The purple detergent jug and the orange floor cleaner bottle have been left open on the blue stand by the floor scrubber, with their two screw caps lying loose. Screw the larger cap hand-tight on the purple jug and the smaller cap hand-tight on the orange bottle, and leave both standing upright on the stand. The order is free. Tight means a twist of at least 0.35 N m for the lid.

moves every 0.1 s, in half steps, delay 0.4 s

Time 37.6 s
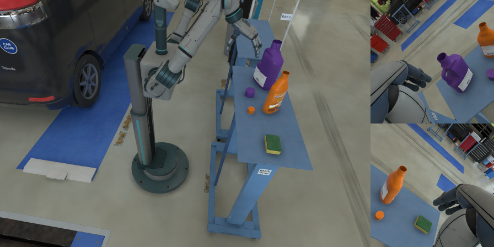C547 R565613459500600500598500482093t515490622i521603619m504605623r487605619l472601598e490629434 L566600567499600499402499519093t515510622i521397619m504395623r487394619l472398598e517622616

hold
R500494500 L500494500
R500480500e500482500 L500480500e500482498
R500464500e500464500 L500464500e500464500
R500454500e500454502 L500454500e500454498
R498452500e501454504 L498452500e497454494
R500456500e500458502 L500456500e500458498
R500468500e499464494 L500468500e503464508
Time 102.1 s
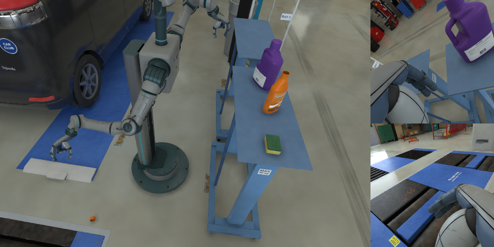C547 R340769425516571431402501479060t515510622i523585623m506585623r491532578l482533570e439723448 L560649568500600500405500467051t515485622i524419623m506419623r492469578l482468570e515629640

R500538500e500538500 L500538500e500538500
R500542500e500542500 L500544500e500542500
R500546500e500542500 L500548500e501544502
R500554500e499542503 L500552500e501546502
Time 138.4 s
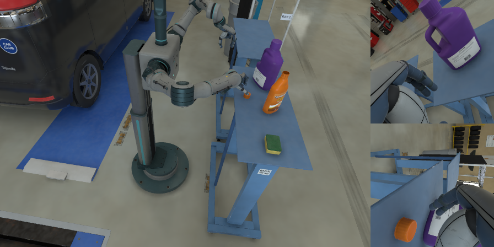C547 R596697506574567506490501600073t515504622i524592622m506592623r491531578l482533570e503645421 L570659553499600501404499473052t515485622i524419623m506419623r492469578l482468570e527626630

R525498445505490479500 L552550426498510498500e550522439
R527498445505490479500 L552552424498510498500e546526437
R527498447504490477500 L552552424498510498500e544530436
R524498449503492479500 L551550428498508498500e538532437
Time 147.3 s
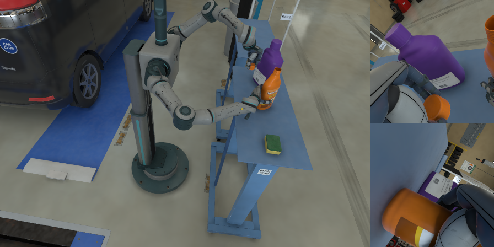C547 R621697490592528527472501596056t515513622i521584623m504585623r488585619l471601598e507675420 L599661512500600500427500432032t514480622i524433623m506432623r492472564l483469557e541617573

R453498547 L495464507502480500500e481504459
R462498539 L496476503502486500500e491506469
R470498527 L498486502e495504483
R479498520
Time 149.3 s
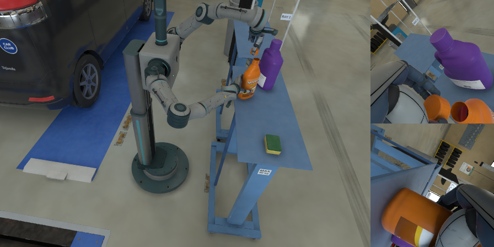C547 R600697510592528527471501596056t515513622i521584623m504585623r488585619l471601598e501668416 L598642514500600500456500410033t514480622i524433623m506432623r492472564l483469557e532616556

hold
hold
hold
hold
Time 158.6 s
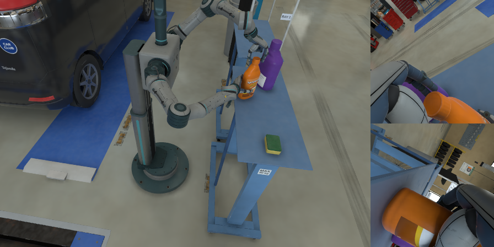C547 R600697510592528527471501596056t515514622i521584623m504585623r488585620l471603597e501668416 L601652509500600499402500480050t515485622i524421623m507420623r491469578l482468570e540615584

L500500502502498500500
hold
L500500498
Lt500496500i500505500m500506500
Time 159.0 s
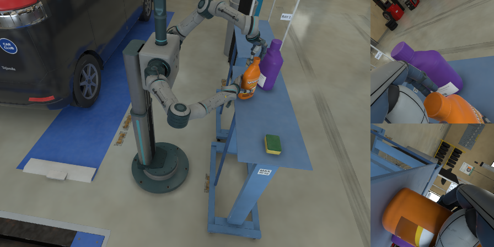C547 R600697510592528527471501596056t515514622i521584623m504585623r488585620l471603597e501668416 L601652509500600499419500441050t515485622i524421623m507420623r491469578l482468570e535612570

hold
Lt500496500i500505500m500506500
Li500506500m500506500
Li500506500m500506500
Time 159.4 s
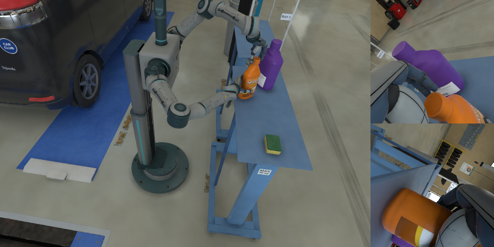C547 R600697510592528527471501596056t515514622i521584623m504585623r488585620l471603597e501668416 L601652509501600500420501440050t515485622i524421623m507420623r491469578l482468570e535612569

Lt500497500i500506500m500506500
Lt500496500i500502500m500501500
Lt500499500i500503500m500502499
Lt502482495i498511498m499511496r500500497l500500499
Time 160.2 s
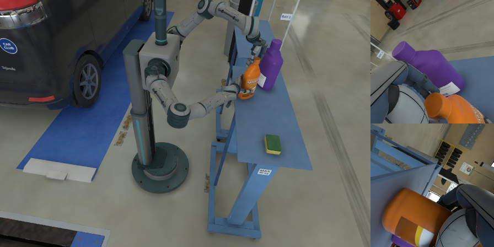C547 R600697510592528527471501596056t515514622i521584623m504585623r488585620l471603597e501668416 L601652509501600500420501440036t515480622i524429623m507429624r491469578l482468570e535612569

L498502500498572502500t504466486i497520494m498519492r500501496l501501496e531518586
L500502500500588502500t504468487i496519495m498518493r500501496l501501496
L500502500500592500500r500501496l500501496e542550594
L500502498498594500500t504463484i496521494m499519492r500501496
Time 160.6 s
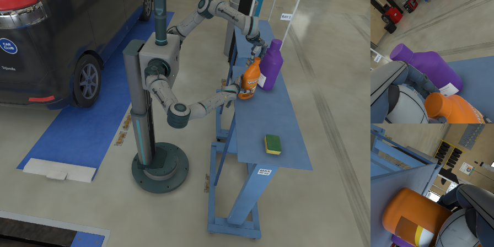C547 R600697510592528527471501596056t515514622i521584623m503585623r488585620l471603597e501668416 L602652509501600500415501447031t515477622i525432623m508432623r492470575l483469566e535612572

L500502498498596500500t504460481i497524493m500521491r500501496l500500498
L500502498500590500500t504459480i498526492m500522490r500501496l500499498e534566547
L500502498500572500500r500500496
L500502498500550502500t503462483i497523493m500520491l500499499
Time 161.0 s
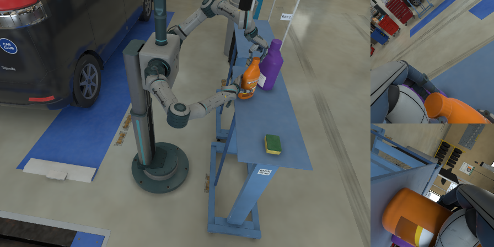C547 R600697510592528527471501596056t515514622i521584623m503585623r488585620l471603597e501668416 L602652509500600500400500496031t515478622i524432623m506433623r492471571l484470561e543619590

L498500498500534502500t502468488i496520495m502516494r500500497l500499499
L498500498500526500500r500500497
L498502500498524500500t500464485i497523494m501518493
L500502500498524502500t500460481i497525492m499520491r500499498
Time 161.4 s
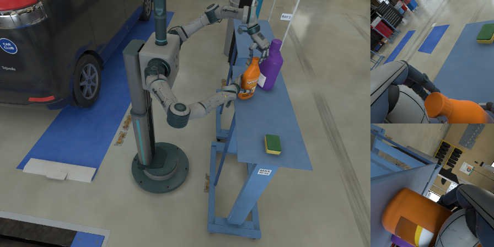C547 R600697510592528527471501596056t515514622i521584623m503585623r488585620l471603597e501668416 L602652509501600500422501563030t516477622i526431623m504433623r492472567l483470558e550631601

L500502500500524502500t499458480i497526492m499521491l501500501e511518494
Rt502537489m501489498r499495500 L500502498502524500500t499459480m499520491
L500502498500524500500
L498502498500524500500
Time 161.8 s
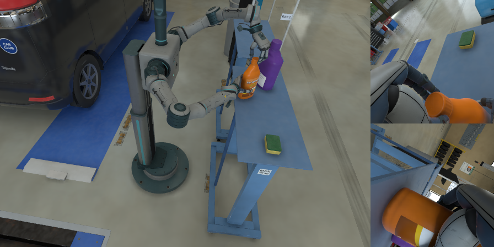C547 R600697510592528527472501596056t515514622i521584623m503585623r488585620l471603597e501668416 L601652509500600499438501578031t519478622i524431623m506433623r492472564l483469556e551635602

L498500500500518500500
L500500500500512502500t496459480
L500502500500510502500
L500502498500510500500t494459480
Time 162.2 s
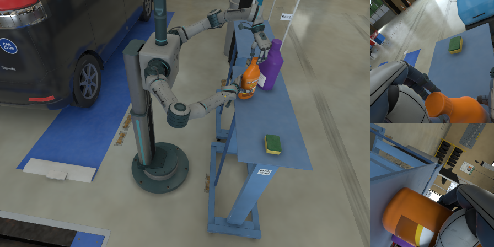C547 R600697510592528527472501596056t515514622i521584623m504585623r487585620l471603597e501668416 L602652509500600500450500587030t520477622i526431623m506434623r492471564l483469556e553638601

L498500500500510500500
L498500500500510500500
R500500502 L500502500500512500500
L500502500500512500500t492459480
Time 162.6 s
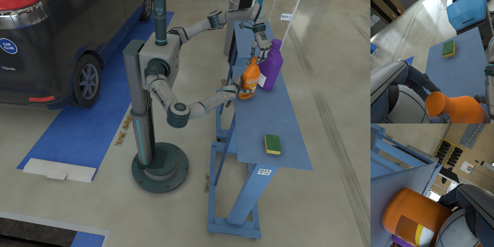C547 R600697510592528526472501596056t515514622i521584623m504585623r487585620l471603597e501668416 L602652509500600499460500592029t521477622i526431623m505435623r492471564l483469556e554639600

L500502500500510500500
L498500500500510500500
L498500500502512500500
R500500500500500500500 L500500500500500500500t491459480
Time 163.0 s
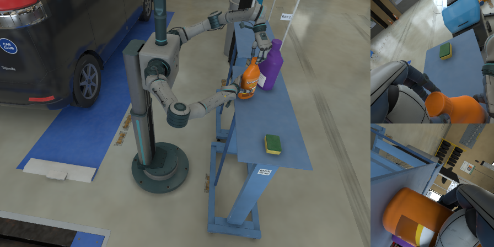C547 R600697510592528526473501596056t515514622i521584623m504585623r487585620l471603597e501668416 L601652508500600499466501594029t521477622i526431623m505435623r492471564l483469556e554640599

hold
hold
hold
hold
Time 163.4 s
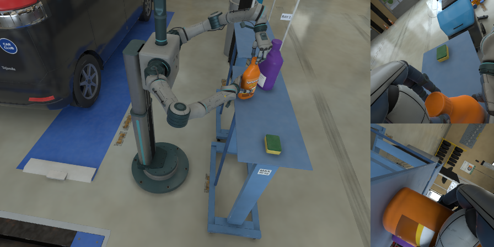C547 R600697510593528526473501596056t515514622i521584623m504585623r487585620l471603597e501667416 L601652509500600500471500596029t520477622i526431623m505435623r492471564l483469556e555640599

Lt491465485i496522494m501517493
Rt501536490i500476498m501488498r501495499 Lt495484495i498509498m501507497r500500499
Lt500501500i500499500m500499500r500500499l500500499
Lt500503500i500497500m500497500r499500500l499500500
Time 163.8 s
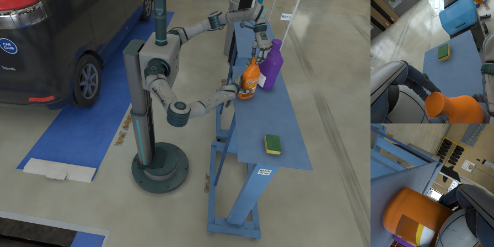C547 R600697510593528525474501597056t515514622i520585623m504585623r487586620l471603597e501666416 L602652509500600499468501595030t518477622i526431623m504434623r492471564l483469556e554640599

Lt499504500i501496500m500495500r499500500l500500501
Rr500493500 Lt497511499i500487499m500485499r500500504l500500502
Lt497509499i499488499m501484499r500501506l500500506
Lt497506500i498492500m502489500r500499509l500500510
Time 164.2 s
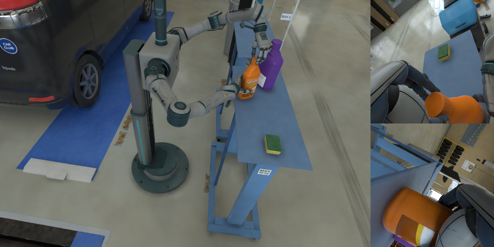C547 R600697510593528525474501597056t515514622i521585623m504586623r487586619l471603597e501667416 L602652509500600499468501595032t520478622i525430623m505433623r492471564l483469556e554640599

L500498500t498501500i499499500m501497500r499498509l500500510
L500480500t499499500i499501500m501501500r500499504l500500506
L498458500t500499500m500502500r500499503l500500504
R509500490 L480440512r500499502l500499502
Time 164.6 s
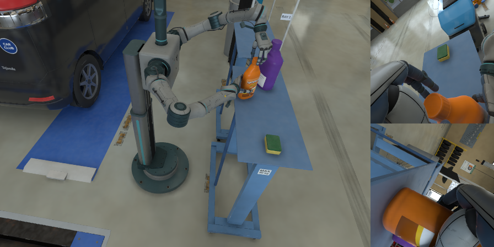C547 R600697510593528526473501596056t515514622i521584623m504585623r487586619l471603597e501667416 L602652509500600499469501595048t518485622i526422623m504423623r492471566l483469557e554640599

R521500478 L456432528l500499502e483472517
R537500465 L445436536l500499502e481476530
R548500457 L449452535r500499501l500499502e481482532
R554500450 L460468527
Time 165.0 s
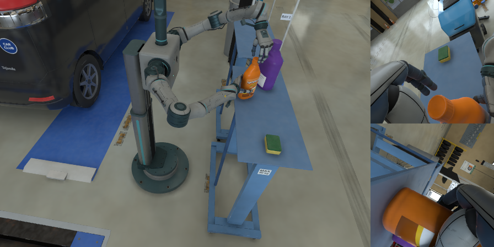C547 R600697510593528526473501596056t515514622i521584623m504585623r487585619l471603597e501667416 L601648509500600499469501595055t515488621i524418623m506417623r492470575l482469567e554637598

R556500448 L471478519
R554500450 L484486511l500500501
R552502451
R553502452
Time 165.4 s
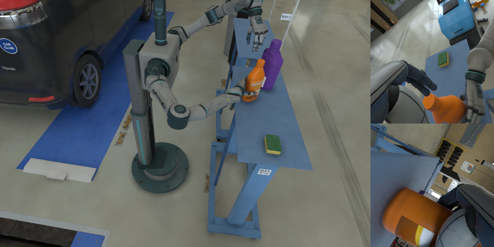C547 R605697505592528526472501596056t515514622i521584623m504585623r487586619l471603597e502672417 L592636514501600499469501595055t516487622i524418623m506418623r492469578l482468569e550632603

R553502452 L502502498
R550502457
R542502462498502500500
R531502470
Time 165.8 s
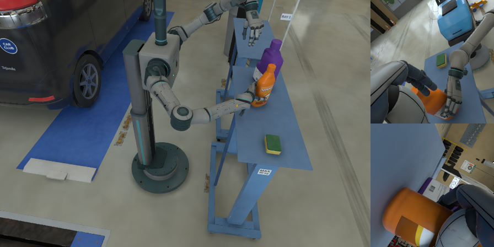C547 R618697493592527527472501596056t515514622i521584623m504585623r487586619l471603597e505675419 L587631518500600499469501595055t516487622i524418623m506418623r492468578l482468570e548631606

R523502478
R514500487
hold
hold
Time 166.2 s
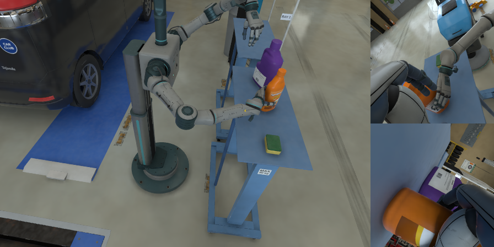C547 R628697484592527526472501596056t515514622i521584623m504585623r487586619l471603597e511677423 L587632518500600499469501595055t516487622i524418623m506418623r492468578l482468570e548631606

hold
hold
hold
L504502499
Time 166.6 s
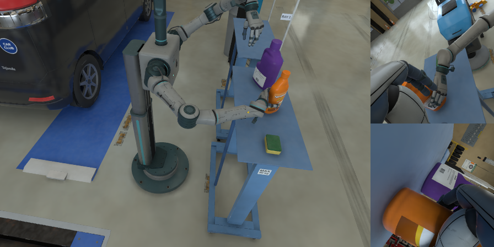C547 R631697481593528526473501596056t515514622i521584623m504585623r487585619l471603597e512677424 L587632518500600499469501595055t516487622i524418623m506418623r492468578l482468570e548631606

hold
hold
hold
Rt501523496i500486500m500493500r501496500
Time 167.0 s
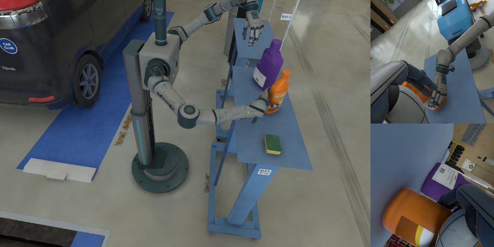C547 R631697481593528526473501596056t515514622i521584623m504585623r487585619l471603597e512677424 L587632518500600499469501595055t516487622i524418623m506418623r492468578l482468570e548631606

Rt500504500i500498500m500499500r500499500
Rt500498500i500502500m500502500r500502500l500502499
Rt500497500i500504500m500504500r500504500l500504497
Rt500492500i500507499m500508500r500509500l500508494
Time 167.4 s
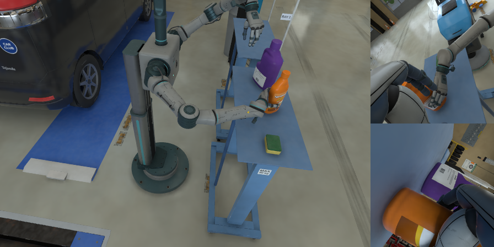C547 R631697481593528526473501596056t515514622i521584623m504585623r487585619l471603597e512677424 L587632518500600499469501595055t516487622i524418623m506418623r492468578l482468570e548631606

Rt500484500i500514497m500513500r500512500l500508493
Rt500486500i500510498m500510500l500506495
Rm500505500l501500500
Rl500496504
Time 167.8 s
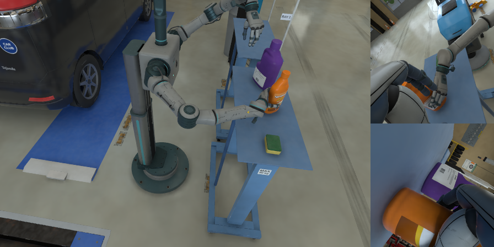C547 R631697481593528526473501596061t515511622i521587623m504588623r487587619l471605596e512677424 L587632518500600499469501595055t516487622i524418623m506418623r492468578l482468570e548631606

Ri500499500l500493506
R493498497l500492506
R478494492l500492505
R459488487l500493504
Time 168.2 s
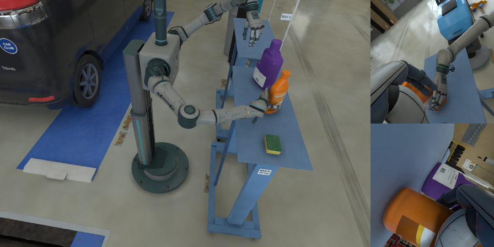C547 R631697481593528526473501596087t515497622i521599621m504599623r487599619l471612590e512677424 L587632518500600499469501595055t516487622i524418623m506418623r492468578l482468570e548631606

R440480482l500494503
R430474480l501496502
R428470480l501497502
R432470481
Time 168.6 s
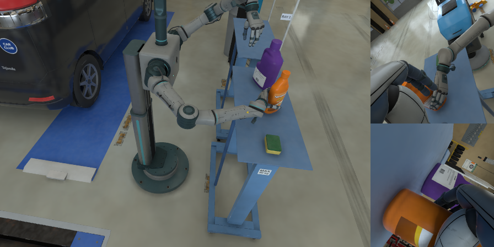C547 R629697481593528526473501596088t515496622i521598621m504599623r487599619l471603597e510676422 L587632518500600499469501595055t516487622i524418623m506418623r492468578l482468570e548631606

R444468483
R457470487l500501500
R470474493
R481482495
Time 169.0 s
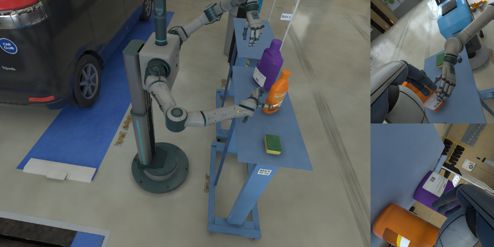C547 R615691476593528525473501596088t515496622i521598621m504599623r487599619l472597601e497673415 L587632518500600499470501595055t516487622i524418623m506418623r492468578l482468570e548631606

R491492497
hold
hold
hold
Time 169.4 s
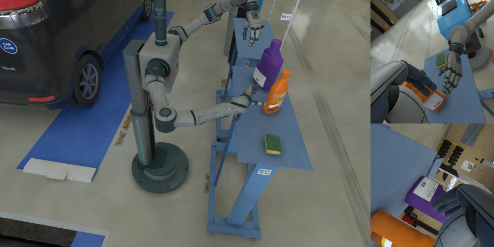C547 R605685473593528525473501596088t515496622i521598621m504599623r487599619l472597601e487670411 L587632518500600499469501595055t516487622i524418623m506418623r492468578l482468570e548631606

hold
hold
hold
hold
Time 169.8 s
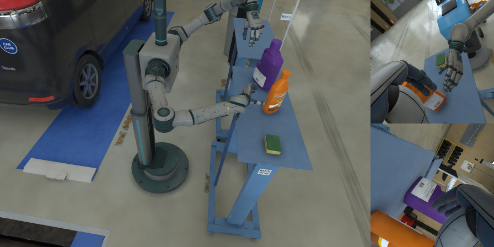C547 R604684473593528526473501596088t515496622i521598621m504599623r487599619l472597601e486670411 L587632518500600499469501595055t516487622i524418623m506418623r492468578l482468570e548631606

hold
hold
hold
hold
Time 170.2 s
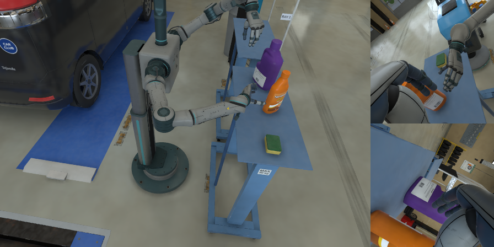C547 R604684473593528526473501596088t515496622i521598621m504599623r487599619l472597601e486670411 L587632518500600499469501595055t516487622i524418623m506418623r492468578l482468570e548631606

hold
